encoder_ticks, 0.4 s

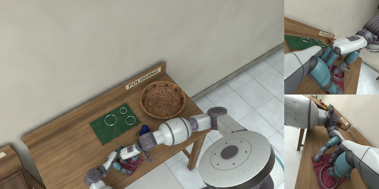R joints 66 27 -73 112 37 -63 26, 567 136 23, 2 3 -100, 60 80 4, 19, tips 21 37 154, 30 77 154, 5 77 155. L joints 28 21 -2 93 89 -85 -12, 570 136 20, -46 -71 -53, -79 60 -11, 119, tips 25 10 152, 30 -130 153, 6 -130 154. Torso joints 504. Base. Camera -5 421 1619, 46 -34 -82, -63 -78 -4
2804,2352,1213,3318,2464,1337,2341,19,21,37,154,30,77,154,5,77,155,2367,2287,2024,3111,3060,1082,1910,119,25,10,152,30,-130,153,6,-130,154,504,0,0,2048

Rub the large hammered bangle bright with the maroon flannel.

2810,2377,1219,3359,2471,1326,2353,17,21,39,154,30,76,154,5,76,155,2365,2286,2021,3107,3052,1084,1909,104,16,7,151,30,-130,154,0,-124,156,504,0,0,2048
